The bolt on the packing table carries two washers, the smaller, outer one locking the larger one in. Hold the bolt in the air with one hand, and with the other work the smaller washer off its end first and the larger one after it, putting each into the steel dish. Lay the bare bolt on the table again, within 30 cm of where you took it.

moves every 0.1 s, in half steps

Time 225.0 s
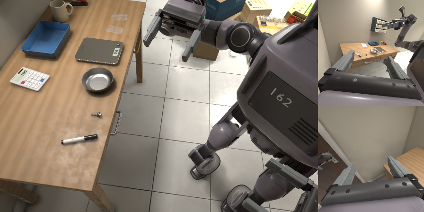C556 R509590349456537418412502548094e518628433 L557609279425506566566499575094e642662239

R500500500500500500476
R486508502502504498500
R466522501506512496500
R444540502510520494500
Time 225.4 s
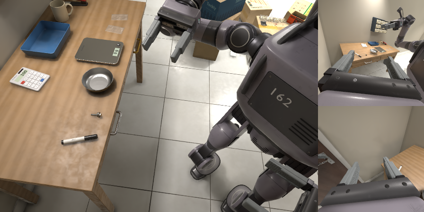C556 R506592349454539420414502551070e518628434 L557609279425506566566499575094e642662239

R428554506514526490500
R420564510514530488500
R418568512514532488500
R422572516514532488500
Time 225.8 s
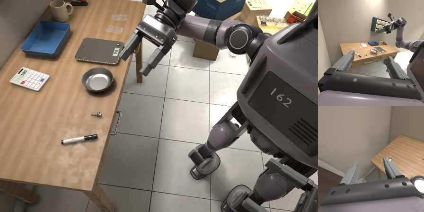C556 R487607351441552439429502570070e520629436 L557609279425506566566499575094e642662239

R425576518514532486500
R431580520514532484500
R435582522512532484500
R441584524510530484500
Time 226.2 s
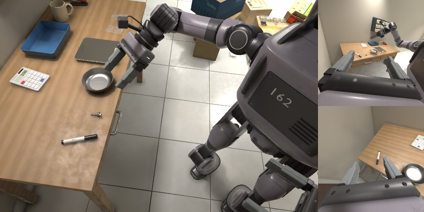C556 R472625355435565459448501585070e521627437 L557609279425506566566499575094e642662239

R443586526510530484500
R449586529508532484500
R453588529509532482500
R455590529507530482500
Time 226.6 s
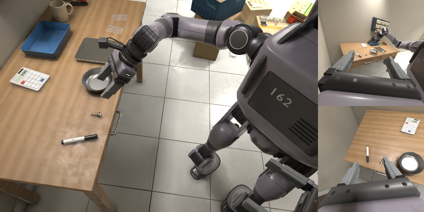C556 R461644361437575479469501595070e520631434 L557609279425506566566499575094e642662239

R455590529507530482500
R457590529505532482500
R459588527505532482500
R463590523503530482500
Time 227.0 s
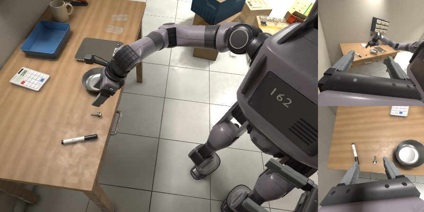C556 R452661367444583494490500599070e519639428 L557609279425506566566499575094e642662239

R465590521501530482500
R471584517501528482500
R476574511500524486500
R484558508500516492500
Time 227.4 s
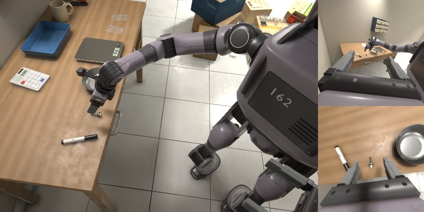C556 R445682371456590506512500599070e517645420 L557609279425506566566499575094e642662239

R490542504
R494526502
R498510500500500500500
hold
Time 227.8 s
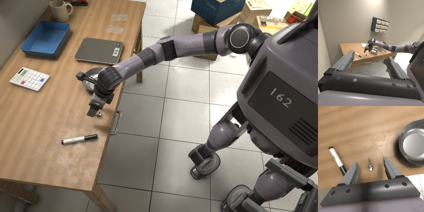C556 R444686371457590506514500599070e518647418 L557609279425506566566499575094e642662239

hold
hold
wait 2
R496520494500498500470
R490538490500494498500
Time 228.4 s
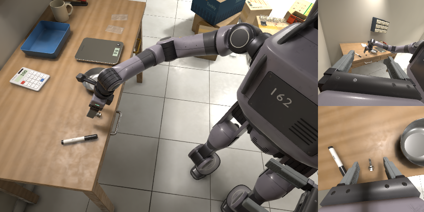C556 R444689370457590506513500599070e518647418 L557609279425506566566499575094e642662239

R488544490
R486536494500496500500
R488532498
R490526500
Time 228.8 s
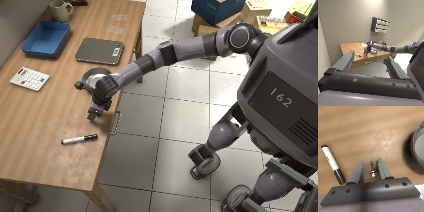C556 R441697369458591505510500599040e518650415 L557609279425506566566499575094e642662239

R494514502
R498504502
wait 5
R500500500500500500460
hold
hold
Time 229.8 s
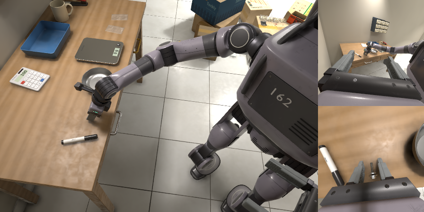C556 R440698369458590505510500599040e518650414 L557609279425506566566499575094e642662239

hold
hold
hold
hold
hold
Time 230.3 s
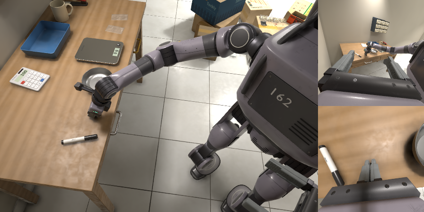C556 R440698369458590505510500599007e518650414 L557609279425506566566499575094e642662239

R500488500500500508500 L491514518500500500460
R498472500500498516500 L481530537500500500460
R498458498497494520500e511498526 L470544557500500498460
R502446494495490520500 L464556565498496494500
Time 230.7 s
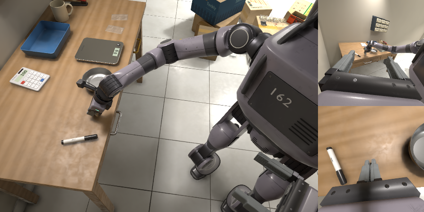C556 R440693369449586503508502600007e519650418 L553615286425507566566499575077e641666243

R510438484492484514500 L466552553498492484460
R519434473488480504500 L477542531497486476474
R535444455486478500500 L481536517497482470500
R550458441484476498500 L484532514499482468500
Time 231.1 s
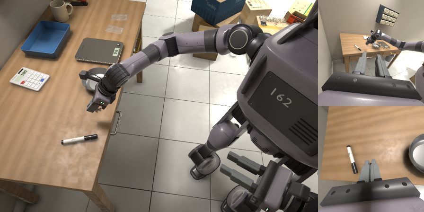C556 R445679363444582488494510599007e520646424 L547625295421521558557490581028e636667245

R558476432484476498500 L484530514501484468500
R562486426484474498500 L484532512503482468500
R566490424484474496500 L484532508505482468500
R568490424484474496500 L484534506507482468500
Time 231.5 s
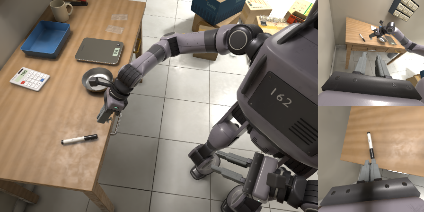C556 R458675347450581469476522595007e522648425 L543632297422539548542476587028e627665247

R566492422486474496500 L484534504509482468500
R568492422486474494500 L484534502511482468500
R568490424484476494500 L484532496513484470500
R568490424484476494500 L486534492515484472500
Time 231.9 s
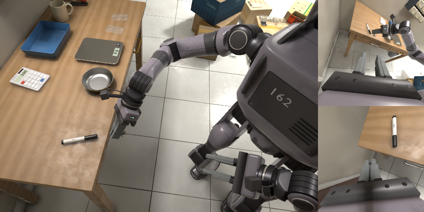C556 R471673333460579453462532587007e522652420 L540638298426552543525463589028e621664250

R568490422486474492500 L486532488517482472500
R568490426486476492500 L486530486517482472500
R568490426486476492500 L486528486519482475500
R568490426486476490500 L486528488521482477500
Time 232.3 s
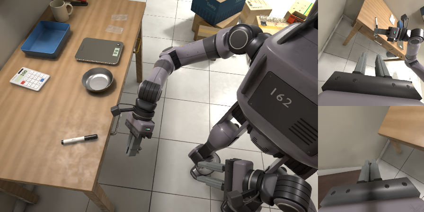C556 R487671316474575439449543574007e522656412 L537645295433562541504448585028e618664252

R568490428488476490500 L486530490523484479500
R564492432490478492500 L484530492523484479500
R556494442490480492500 L482528493525482481500
R545494451492484492500 L482526497527482481500
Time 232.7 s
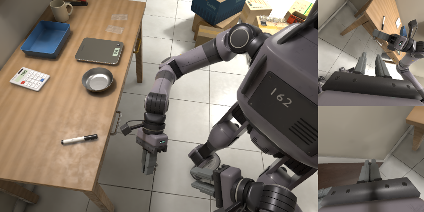C556 R502669299492570429440554559007e522660402 L533652293438565544481433572028e618666256

R533494467494490494500 L480526503527482483500
R525496477496492496500 L478526505528482485500
R512498488 L478524509528482489500e501518534
L480522511528484491500e501518536
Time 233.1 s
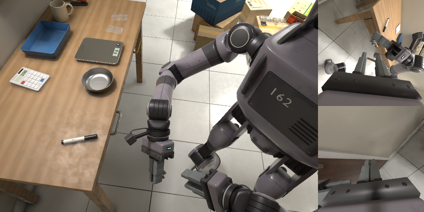C556 R508668294499568427438557554007e522661398 L528658294440562550465423553028e617669262

L475524517524486493500
L473524521520488495500
L475522519
L479520517
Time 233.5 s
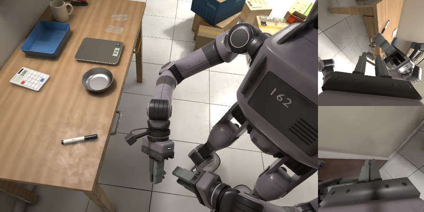C556 R508668294499568426438557554007e522661398 L522663298438557554457418538028e617671268

L488510510500500500500
hold
hold
hold
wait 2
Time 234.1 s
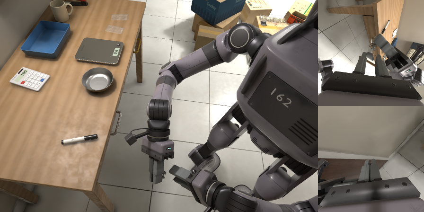C556 R508668294499568427438557554007e522661398 L521664299438557554457418538028e616671269

hold
L488506506
L478510513500498498500
L478512515
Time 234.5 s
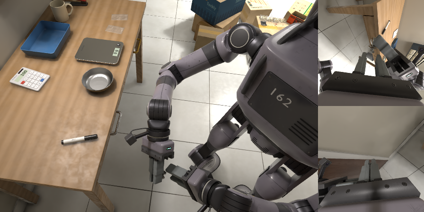C556 R508668294499568427438557554007e522661398 L518666301438558554456418537028e615671270

L482514515
L484514514502500500500
L486512512
hold
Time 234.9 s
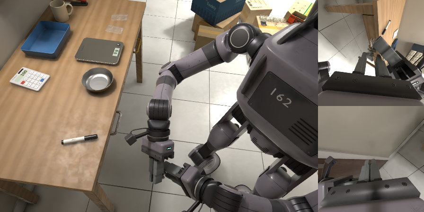C556 R508668294499568427438557554007e522661398 L515668304438557554456418537028e613670272

hold
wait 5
L500500500500500500472
hold
hold
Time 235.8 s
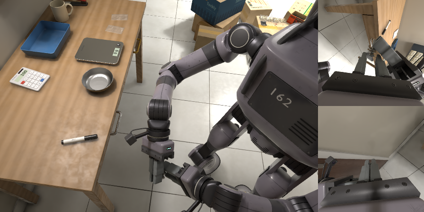C556 R508668294499568427438557554007e522661398 L515668304438557554456418536020e613670272

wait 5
R500500500500500500532
hold
hold
hold
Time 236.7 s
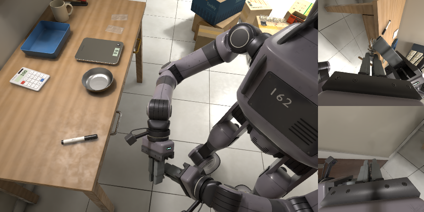C556 R508668294499568427438557554027e522661398 L515668304438557554456418537012e613670272

hold
hold
R500502500502498498500
R502502500506492494500
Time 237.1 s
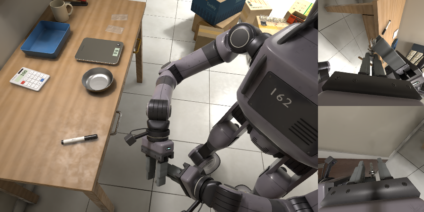C556 R508668294501569427438557554039e522661397 L515668304438557554456418536012e613670272

R504504500512488488500
R504504500518484485500
R506504500521482483500
R506504500523480481500
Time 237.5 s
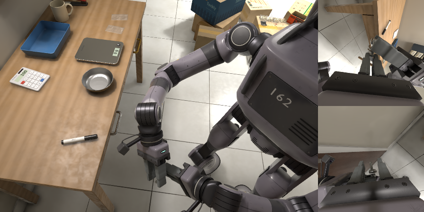C556 R509669294518577438438557554039e518657392 L515668304438557554456418536012e613670272

R506504502523480481500
R506504502521480481500
R506502502519482483500
R506502502518484487500
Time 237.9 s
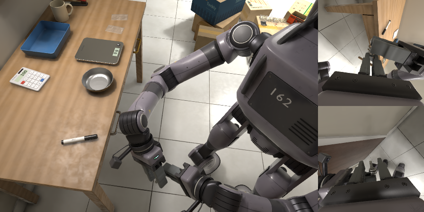C556 R510670294537581455438558553039e514652383 L515668304438557554456418536012e613670272

R504502502514488490500
R502500500510492492500
R502500500506494494500
R502500500
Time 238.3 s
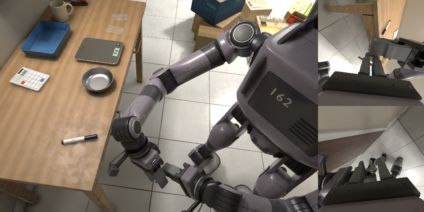C556 R511670294544582463438557553039e513649377 L515668304438557554456418536012e613670272

hold
hold
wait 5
R498502500
hold
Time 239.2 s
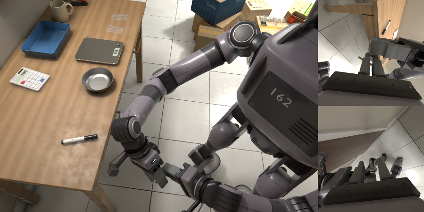C556 R510670294544582463438557553039e513649377 L515668304438557554456418536012e613670272

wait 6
R500500500500500500477
hold
hold
hold
hold
hold
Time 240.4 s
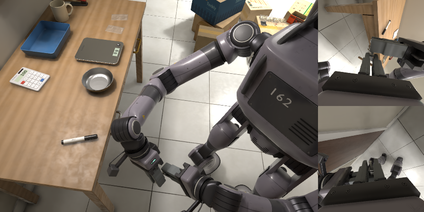C556 R510670294544582463438557553019e513649377 L515668304438557554456418536012e613670272

hold
R500500502500500500496
hold
R500500500
hold
R498498496
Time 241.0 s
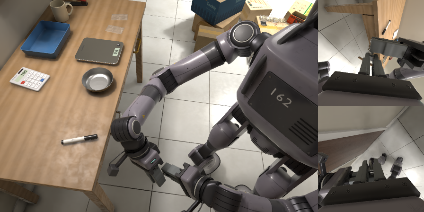C556 R510670295544582463438557553019e513649377 L515668304438557554456418536012e613670272

R492498490
R485498482
R479498473
R471500477500502502500
